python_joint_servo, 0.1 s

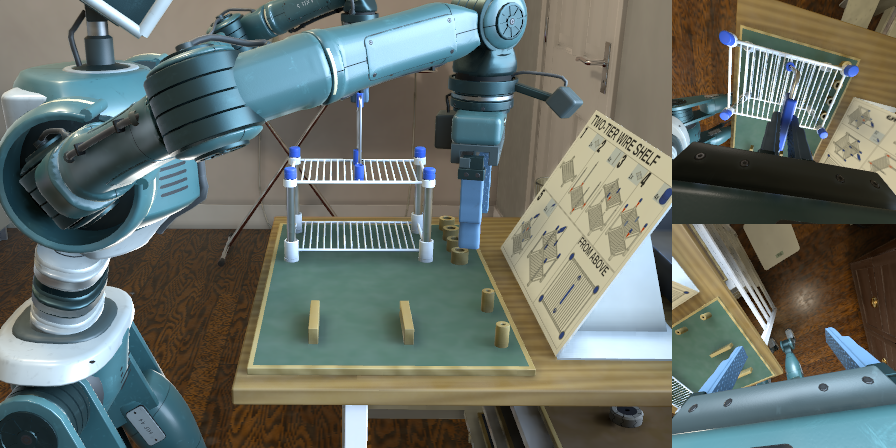R joints 126 46 -111 80 -67 100 -134, 501 -305 303, 0 0 -100, -26 -97 0, 110. L joints 132 68 -106 97 -72 111 -61, 403 391 316, 1 1 -100, 100 -1 1, 11. Torso joints 420. Base. Camera 344 -1112 573, 1 95 -32, 100 -1 0
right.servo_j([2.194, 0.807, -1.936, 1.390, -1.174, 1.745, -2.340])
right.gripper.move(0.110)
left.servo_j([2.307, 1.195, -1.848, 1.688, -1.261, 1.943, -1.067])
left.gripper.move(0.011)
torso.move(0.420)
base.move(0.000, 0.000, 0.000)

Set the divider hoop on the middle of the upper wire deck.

left.servo_j([2.285, 1.214, -1.853, 1.715, -1.277, 1.917, -1.059])
left.gripper.move(0.000)
